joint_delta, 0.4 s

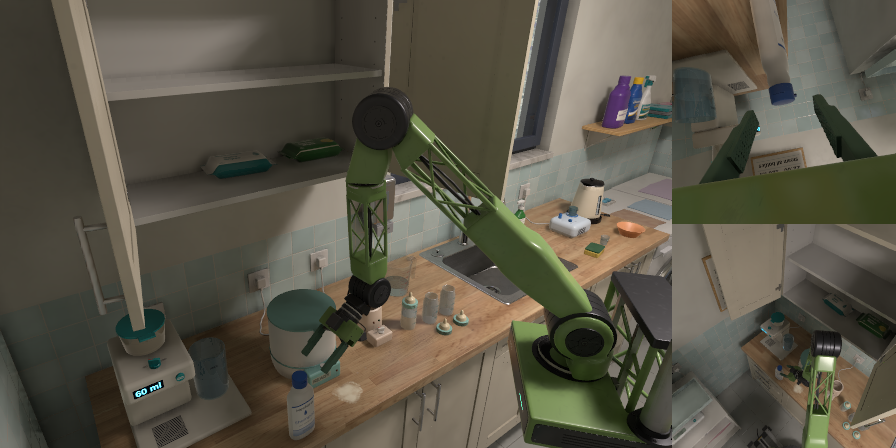R joints 2 43 141 -54 -55 -4, 695 135 228, 47 64 -60, -81 59 -1, 73. Torso joints 892. Camera 433 984 1045, 21 -88 -43, -97 -23 0

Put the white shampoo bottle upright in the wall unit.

R521555525527385435513
